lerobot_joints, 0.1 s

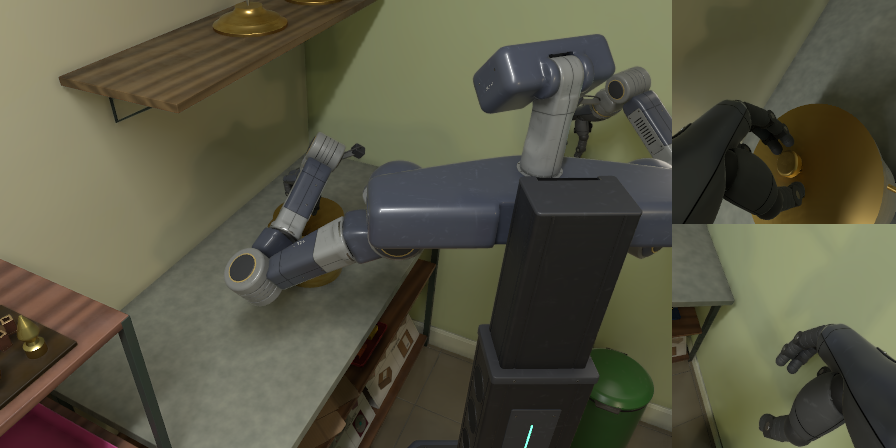R joints 53 79 -53 92 68 -91 14, 544 -269 288, 0 1 -100, 97 25 0, 54, tips 15 12 125, 24 81 125, 6 81 125, -10 40 66, -21 39 59. L joints 84 66 -68 120 45 -97 48, 419 394 202, 2 2 -100, -86 -51 -2, 39, tips 15 -21 124, 24 -74 126, 6 -74 125, -10 -41 62, -22 -40 56. Torso joints 525. Base. Camera -733 306 970, 81 1 -58, 1 -100 -1
{"right_j1.pos": 53.2, "right_j2.pos": 79.0, "right_j3.pos": -53.3, "right_j4.pos": 92.2, "right_j5.pos": 68.0, "right_j6.pos": -90.5, "right_j7.pos": 13.8, "right_grip.pos": 56, "right_thumb_x.pos": 15.0, "right_thumb_y.pos": 12.5, "right_thumb_z.pos": 124.6, "right_index_x.pos": 24.3, "right_index_y.pos": 81.1, "right_index_z.pos": 125.3, "right_middle_x.pos": 6.3, "right_middle_y.pos": 81.3, "right_middle_z.pos": 125.2, "right_ring_x.pos": -9.9, "right_ring_y.pos": 39.9, "right_ring_z.pos": 65.7, "right_little_x.pos": -21.0, "right_little_y.pos": 39.3, "right_little_z.pos": 59.3, "left_j1.pos": 84.1, "left_j2.pos": 65.6, "left_j3.pos": -68.0, "left_j4.pos": 119.9, "left_j5.pos": 45.0, "left_j6.pos": -96.6, "left_j7.pos": 47.7, "left_grip.pos": 40, "left_thumb_x.pos": 14.6, "left_thumb_y.pos": -20.8, "left_thumb_z.pos": 123.9, "left_index_x.pos": 24.2, "left_index_y.pos": -74.5, "left_index_z.pos": 125.6, "left_middle_x.pos": 6.1, "left_middle_y.pos": -74.4, "left_middle_z.pos": 125.4, "left_ring_x.pos": -9.9, "left_ring_y.pos": -40.9, "left_ring_z.pos": 62.4, "left_little_x.pos": -21.6, "left_little_y.pos": -39.7, "left_little_z.pos": 56.1, "t1.pos": 524.5, "forward.pos": 0.0, "left.pos": 0.0, "turn_left.pos": 0.0}

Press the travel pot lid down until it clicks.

{"right_j1.pos": 53.2, "right_j2.pos": 79.0, "right_j3.pos": -53.3, "right_j4.pos": 92.2, "right_j5.pos": 68.0, "right_j6.pos": -90.5, "right_j7.pos": 13.8, "right_grip.pos": 56, "right_thumb_x.pos": 14.9, "right_thumb_y.pos": 12.6, "right_thumb_z.pos": 124.6, "right_index_x.pos": 24.2, "right_index_y.pos": 81.1, "right_index_z.pos": 125.3, "right_middle_x.pos": 6.3, "right_middle_y.pos": 82.0, "right_middle_z.pos": 125.2, "right_ring_x.pos": -9.9, "right_ring_y.pos": 39.9, "right_ring_z.pos": 65.8, "right_little_x.pos": -20.9, "right_little_y.pos": 39.6, "right_little_z.pos": 58.9, "left_j1.pos": 84.3, "left_j2.pos": 65.5, "left_j3.pos": -68.1, "left_j4.pos": 120.0, "left_j5.pos": 44.9, "left_j6.pos": -96.6, "left_j7.pos": 47.7, "left_grip.pos": 40, "left_thumb_x.pos": 14.7, "left_thumb_y.pos": -20.5, "left_thumb_z.pos": 123.9, "left_index_x.pos": 24.2, "left_index_y.pos": -73.5, "left_index_z.pos": 125.6, "left_middle_x.pos": 6.1, "left_middle_y.pos": -74.0, "left_middle_z.pos": 125.5, "left_ring_x.pos": -9.9, "left_ring_y.pos": -40.8, "left_ring_z.pos": 64.4, "left_little_x.pos": -21.6, "left_little_y.pos": -39.7, "left_little_z.pos": 58.1, "t1.pos": 524.6, "forward.pos": 0.1, "left.pos": 0.0, "turn_left.pos": 0.0}
